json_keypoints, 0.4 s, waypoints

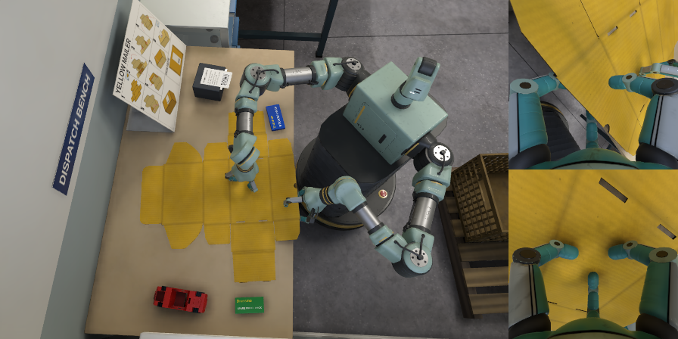R 565 -156 2, 1 0 -100, -83 56 -1, 47, tips 0 -32 132, 28 16 132, -27 15 132. L 497 31 16, 56 -39 -73, 60 -41 68, 50, tips 0 33 134, 28 -18 134, -27 -19 133. Base. Camera 816 203 1278, -22 -27 -94, -80 61 1
{"right": {"points": [564.2, -156.2, 121.8, 593.0, -175.0, 2.1, 537.8, -137.4, 1.5], "thumb": [0.0, -31.7, 132.3], "index": [27.8, 15.7, 131.6], "middle": [-26.6, 15.3, 131.9]}, "left": {"points": [430.0, 77.5, 103.6, 518.6, 16.8, 39.6, 476.4, 45.6, -8.0], "thumb": [0.0, 32.8, 133.9], "index": [27.7, -17.7, 133.9], "middle": [-26.9, -19.2, 133.2]}, "base": [0.0, 0.0, 0.000]}

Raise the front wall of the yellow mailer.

{"right": {"points": [564.5, -156.6, 109.8, 594.3, -176.9, -10.1, 535.5, -137.1, -10.4], "thumb": [0.0, -31.6, 134.1], "index": [28.7, 16.9, 135.4], "middle": [-29.7, 18.4, 135.9]}, "left": {"points": [460.6, 55.3, 148.1, 531.7, 7.7, 60.3, 496.8, 31.5, 33.4], "thumb": [0.0, 29.3, 132.9], "index": [25.1, -14.3, 133.1], "middle": [-23.5, -13.4, 132.6]}, "base": [-0.1, 0.0, 0.000]}
